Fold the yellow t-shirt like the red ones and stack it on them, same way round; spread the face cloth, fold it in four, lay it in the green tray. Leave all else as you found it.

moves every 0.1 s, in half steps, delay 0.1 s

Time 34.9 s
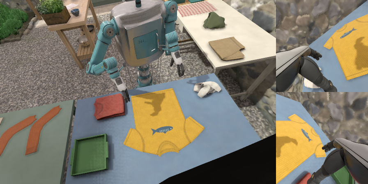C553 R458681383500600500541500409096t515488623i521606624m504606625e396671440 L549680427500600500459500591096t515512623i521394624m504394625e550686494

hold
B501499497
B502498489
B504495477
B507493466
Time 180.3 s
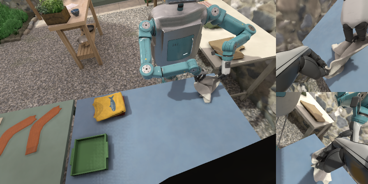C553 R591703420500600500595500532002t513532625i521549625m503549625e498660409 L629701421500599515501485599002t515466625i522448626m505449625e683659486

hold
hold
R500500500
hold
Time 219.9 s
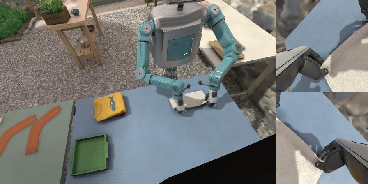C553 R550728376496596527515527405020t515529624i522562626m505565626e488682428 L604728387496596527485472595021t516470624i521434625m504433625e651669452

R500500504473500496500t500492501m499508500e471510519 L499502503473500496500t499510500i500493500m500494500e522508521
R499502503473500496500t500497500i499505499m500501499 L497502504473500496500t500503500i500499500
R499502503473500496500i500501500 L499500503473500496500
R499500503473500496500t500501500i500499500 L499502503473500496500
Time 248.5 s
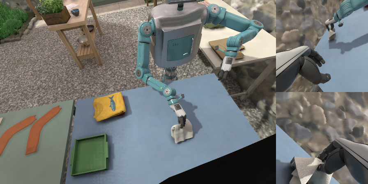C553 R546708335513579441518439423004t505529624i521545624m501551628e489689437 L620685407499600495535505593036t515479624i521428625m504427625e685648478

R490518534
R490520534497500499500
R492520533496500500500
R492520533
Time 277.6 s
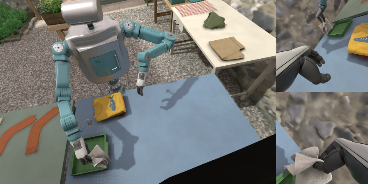C553 R413688285510596474536472411006t520528625i517550625m503546625e359664377 L486685390499600495522505597036t515479624i521428625m504427625e540648470

R460500482
R461502481
R465510484
R467518483500498500500
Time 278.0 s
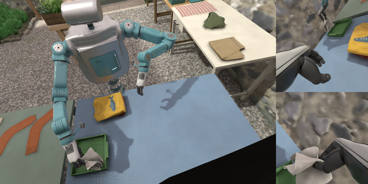C553 R405689282510596474536472411006t520528625i517550625m503546625e355663377 L486685390499600495522505597036t515479624i521428625m504427625e540648470

R469520482
R471522483500498500500
R482532491
R493540499
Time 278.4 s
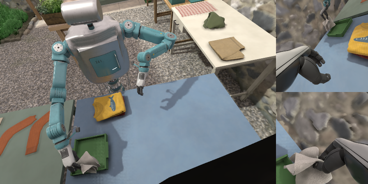C553 R398693278511596475537472411006t520528625i517550625m503546625e353662376 L486685390499600495522505597036t515479624i521428625m504427625e540648470

R499546503
R499544503
R501528502
hold
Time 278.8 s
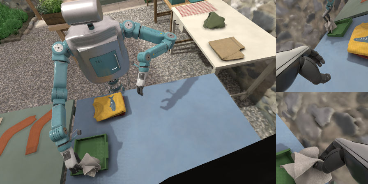C553 R397702278511596475538472412006t520528625i517550625m503546625e354664377 L486685390499600495522505597036t515479624i521428625m504427625e540648470

R501500502
hold
hold
hold
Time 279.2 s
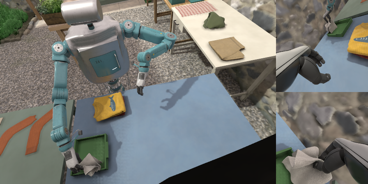C553 R397703278511596474537472412006t520528625i517550625m503546625e354665378 L486685390499600495522505597036t515479624i521428625m504427625e540648470

hold
hold
hold
hold
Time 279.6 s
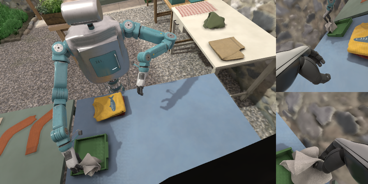C553 R397703278511596475537472412006t520528625i517550625m503546625e354665378 L486685390499600495522505597036t515479624i521428625m504427625e540648470

hold
hold
hold
hold
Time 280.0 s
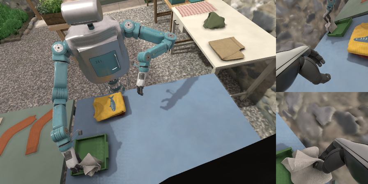C553 R397703278511596475537472412006t520528625i517550625m503546625e354665378 L486685390499600495522505597036t515479624i521428625m504427625e540648470

hold
R499500512503500501500
R496502524
R495502530504500503500
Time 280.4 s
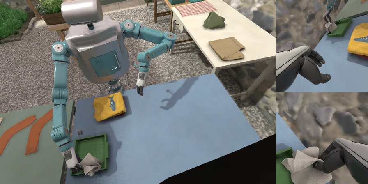C553 R397703279511596475537473411006t520528625i517550625m503546625e353665378 L486685390499600495522505597036t515479624i521428625m504427625e540648470

R495502530505502502500
R496502529505502502500
R496502529505502502500
R496504527
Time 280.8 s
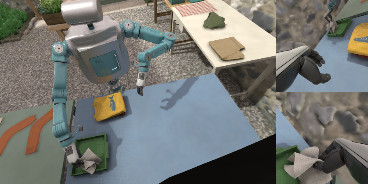C553 R396704286509597478537476410006t520528625i517550625m503546625e349669381 L486685390499600495522505597036t515479624i521428625m504427625e540648470

R496508524503502501500
R496510524
R496508524503502501500
R495510525503504501500
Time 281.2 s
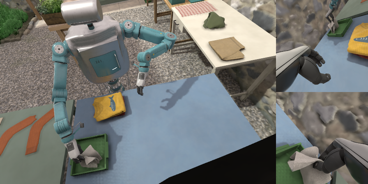C553 R396705291508598479536478409006t520528625i517550625m503546625e345673384 L486685390499600495522505597036t515479624i521428625m504427625e540648470

R495512525
R497514521500504500500
R498514519500504500500e487510513
R498514519500504500500
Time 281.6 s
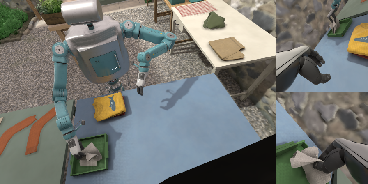C553 R394708296507598480533479408006t520528625i517550625m503546625e343676388 L486685390499600495522505597036t515479624i521428625m504427625e540648470

R496514520500504500500
R496516520500504500500
R497514517499504498500
R498510510
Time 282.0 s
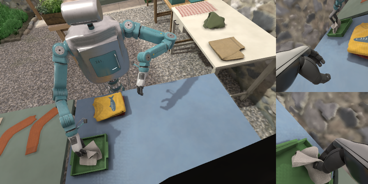C553 R394711300507598479530478407006t520528625i517550625m503546625e340679391 L486685390499600495522505597036t515479624i521428625m504427625e540648470

R499504503500502500500
hold
hold
hold
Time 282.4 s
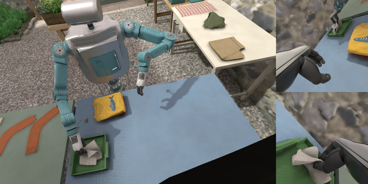C553 R394712302507597479529478407006t520528625i517550625m503546625e340680392 L486685390499600495522505597036t515479624i521428625m504427625e540648470

hold
hold
R503500501
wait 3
R500506504498500501500
R498512510497502499500
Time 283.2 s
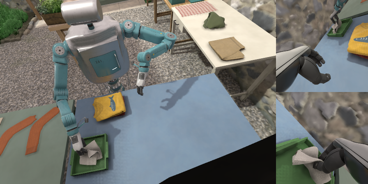C553 R394712302507597479529478407006t520528625i517550625m503546625e340680392 L486685390499600495522505597036t515479624i521428625m504427625e540648470

R497514513497502499500
R496514511
R496514511498502501500
R497512513497502499500
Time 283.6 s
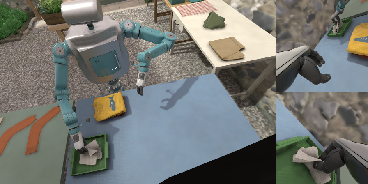C553 R393715304507597477527476407006t519528625i517550625m503546625e339682395 L486685390499600495522505597036t515479624i521428625m504427625e540648470

R499514512497502499500
R496514511497504499500
R499514512
R499514512498502501500
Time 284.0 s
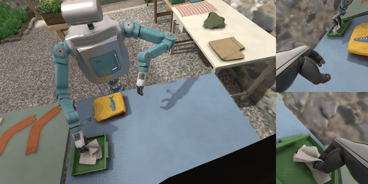C553 R393718307507597475525474407006t519528625i517550625m503546625e338684398 L486685390499600495522505597036t515479624i521428625m504427625e540648470

R498514510498504501500
R498514510
R498514510499502498500
R498516510499502498500
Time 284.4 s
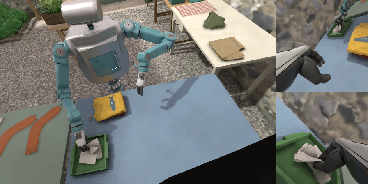C553 R393721309506596474523473407006t519528625i517550625m503546625e338686401 L486685390499600495522505597036t515479624i521428625m504427625e540648470

R498514510497504499500
R497512508
R499512507498502501500
R499514507498502501500
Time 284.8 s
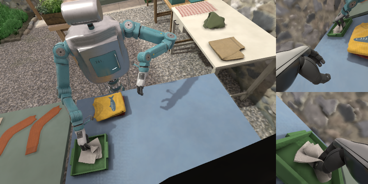C553 R392723311506596472521471407006t519528625i517550625m503546625e338688404 L486685390499600495522505597036t515479624i521428625m504427625e540648470

hold
hold
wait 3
R498504501502502499500m502495497
Rt498516495i503492497m501502499
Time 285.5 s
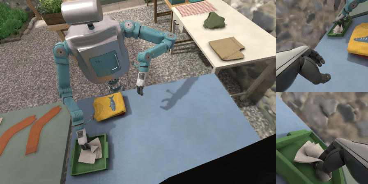C553 R392724311506595471521470407006t519528625i517550625m503546625e339689405 L486685390499600495522505597036t515479624i521428625m504427625e540648470

R499502503t497504498i504508500m500511499
R499500503502500499500t496496499i502518500m500521500
R498500501t496495499i501518500m501519500
R498498501t497495500i501516499m501518500
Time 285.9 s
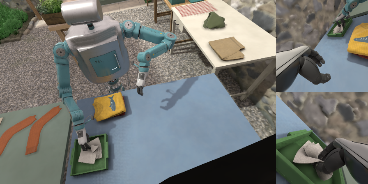C553 R392724312506596471520471406016t517527624i520559626m504557625e338689405 L486685390499600495522505597036t515479624i521428625m504427625e540648470

R499496503t498496500i501507499m500508500
R499496503t499499500i500501499m500502500
R499496503i500498500m500498500
R499496503t501506499i500499500m500501500
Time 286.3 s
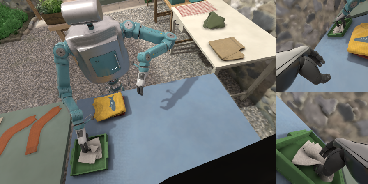C553 R392724312506596472520471406036t515522624i521573625m504573625e338689406 L486685390499600495522505597036t515479624i521428625m504427625e540648470

Rt501510499i500498500m500499500
Rt501514497i500495499m500498499
Rt501512497i500494499
Rt500506499m500498500
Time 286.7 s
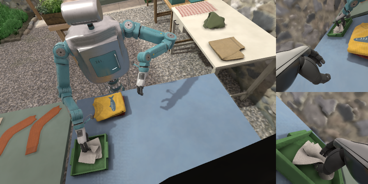C553 R392723313506596472520471406025t516531623i521570625m504571625e338689406 L486685390499600495522505597036t515479624i521428625m504427625e540648470

Rt500500501i500500501
Rt500497502m500500501
Ri500501500
Rm500499500
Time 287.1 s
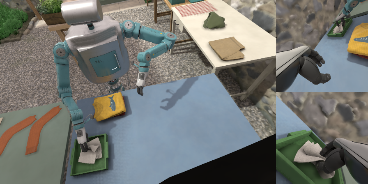C553 R392723313506596472520471406022t516533624i521568625m504570625e338689406 L486685390499600495522505597036t515479624i521428625m504427625e540648470

R501498502t500499500
R500486504503500501500
R499476507505500502500t500499500
R500470509
R500470509504500500500t500499500i500501500
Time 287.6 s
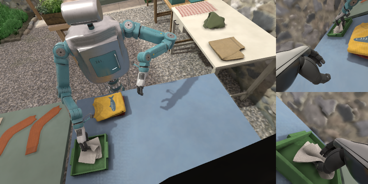C553 R392720314506596474520473406023t516531624i521568625m504569625e337689405 L486685390499600495522505597036t515479624i521428625m504427625e540648470

R500472504507500501500i500501501
R499472503508500503500
R500474504508500503500
R500472504507500501500
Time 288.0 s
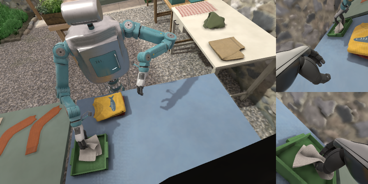C553 R392715315505597477520477405024t515530624i521569625m504569625e336687403 L486685390499600495522505597036t515479624i521428625m504427625e540648470

R499472503507500501500t500493501i500501500m500501501
R499476503507500501500
R501486502
R500496500501500502500
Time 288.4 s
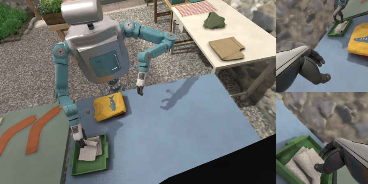C553 R392709316504598483520482404029t515526624i521570626m504570626e337685400 L486685390499600495522505597036t515479624i521428625m504427625e540648470

hold
hold
R500500500
hold
R500504491503500501500
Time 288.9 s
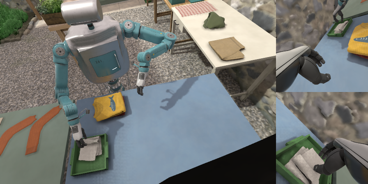C553 R392708316503598483521483404032t515524625i521570626m504570626e337685399 L486685390499600495522505597036t515479624i521428625m504427625e540648470

R500510478505502502500
R502514468507504501500
R502514463509502500500
R502514463510502502500
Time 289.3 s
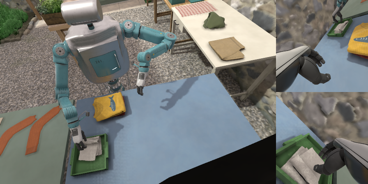C553 R392711311503599487519487403032t515524625i521570626m504570626e341683395 L486685390499600495522505597036t515479624i521428625m504427625e540648470

R502514463510504502500
R502520468507504501500
R499526476505502502500
R499530480504502503500
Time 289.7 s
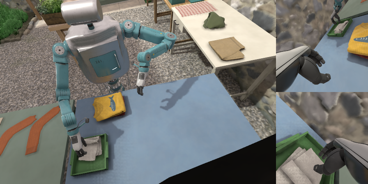C553 R392714305502600494517493402032t515524625i521570626m504570626e346680391 L486685390499600495522505597036t515479624i521428625m504427625e540648470

R500530482503502501500
R500532487503502501500
R499534494
R499528498
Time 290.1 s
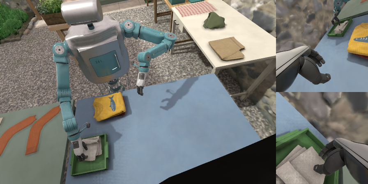C553 R392720301500600497516497401032t515524625i521570626m504570626e349678389 L486685390499600495522505597036t515479624i521428625m504427625e540648470

hold
hold
R500500500
hold
hold
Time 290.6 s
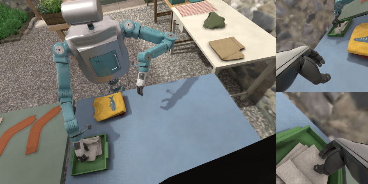C553 R392724301500600497516497401032t515524625i521570626m504570626e350679389 L486685390499600495522505597036t515479624i521428625m504427625e540648470

hold
R500502500
R500506500
R500508500
R500506500
R500506500
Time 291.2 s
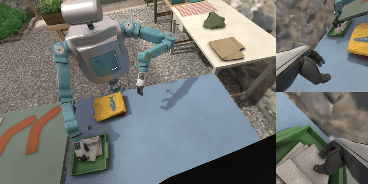C553 R392725301500600497516497401032t515524625i521570626m504570626e350679389 L486685390499600495522505597036t515479624i521428625m504427625e540648470

R500506500
R501508502
R501508502
R500508500
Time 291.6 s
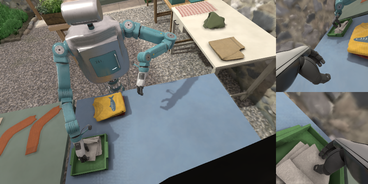C553 R392726301500600497516497401032t515524625i521570626m504570626e351679389 L486685390499600495522505597036t515479624i521428625m504427625e540648470

R500508500t500499500
R500498500
R500498500t500498500
hold
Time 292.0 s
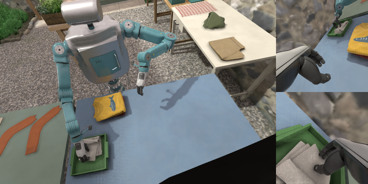C553 R392726301500600497516497401031t515524624i521570626m504570626e351679389 L486685390499600495522505597036t515479624i521428625m504427625e540648470

hold
Rt500498500
hold
R499502498
R502502495499500498500
R502502490
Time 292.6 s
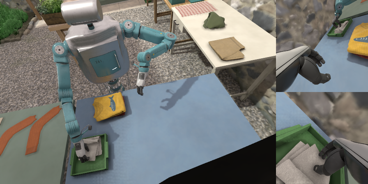C553 R392726301500600497516497401032t515523624i521570626m504570626e351679389 L486685390499600495522505597036t515479624i521428625m504427625e540648470

R501502488
R501502488t500501500
R502502490
R504502489t500502500
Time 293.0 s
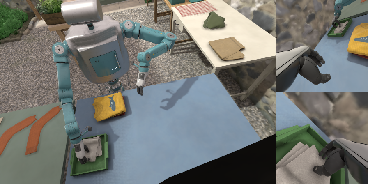C553 R392727298501600497516496401035t515521624i521570626m504570626e352678388 L486685390499600495522505597036t515479624i521428625m504427625e540648470

R503502487t500503500
R502504490
R499502494t501503500
R499502498t501503500
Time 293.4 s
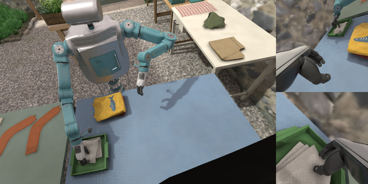C553 R393727296501600497516496401034t515522625i521570626m504570626e354677386 L486685390499600495522505597036t515479624i521428625m504427625e540648470

hold
Rt501503499
R499502498
R501502493
R502502490
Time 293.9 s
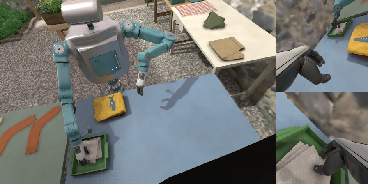C553 R392727296501600496516496401032t515524624i521570626m504570626e354676386 L486685390499600495522505597036t515479624i521428625m504427625e540648470

R502502490
R502502490
R504502489
R504502489
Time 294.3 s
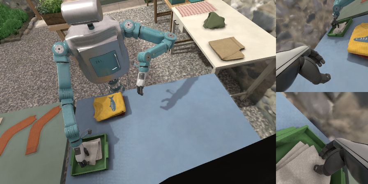C553 R393727294501600496516496401032t515524624i521570626m504570626e356675385 L486685390499600495522505597036t515479624i521428625m504427625e540648470

R502502490500500500500
R502502490t500501501
R502504490
R503502492
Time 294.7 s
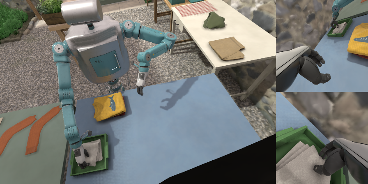C553 R393727292501600497516497401033t515523625i521570626m504570626e359672383 L486685390499600495522505597036t515479624i521428625m504427625e540648470

R502502495
hold
hold
R501494502t500502499
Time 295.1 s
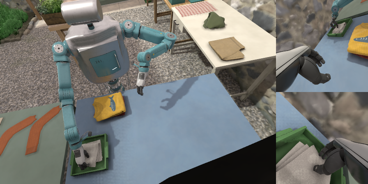C553 R394727291501600497516497401033t515523625i521570626m504570626e359671382 L486685390499600495522505597036t515479624i521428625m504427625e540648470

R501484502
R499480503497500499500
R499476503
R499476503498500501500t500499500
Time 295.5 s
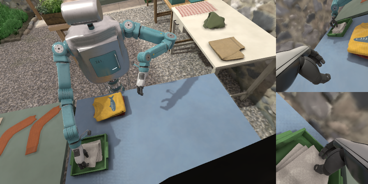C553 R394723292501600496516495401031t515525624i521570626m504570626e357673383 L486685390499600495522505597036t515479624i521428625m504427625e540648470

R501478502498500501500
R501488502
hold
hold
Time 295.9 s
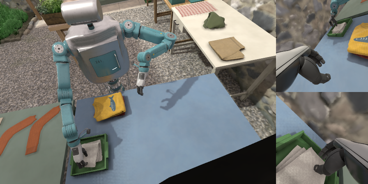C553 R394720292501600495516495401031t515524624i521570626m504570626e356673383 L486685390499600495522505597036t515479624i521428625m504427625e540648470

R506498513500498500500t500497501i500502500m500503500
R511496526t500491501i500508500m500508500
R512496532502496499500t500487500i500513500m500513500
R512496532
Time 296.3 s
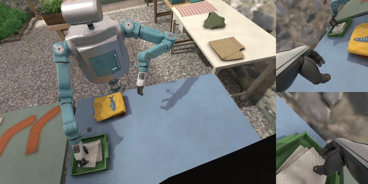C553 R395719295501600495517495402042t515519625i521575626m504575626e355675385 L486685390499600495522505597036t515479624i521428625m504427625e540648470

R512496532503496501500
R513498531
R513498531500496500500
R513498531502496499500
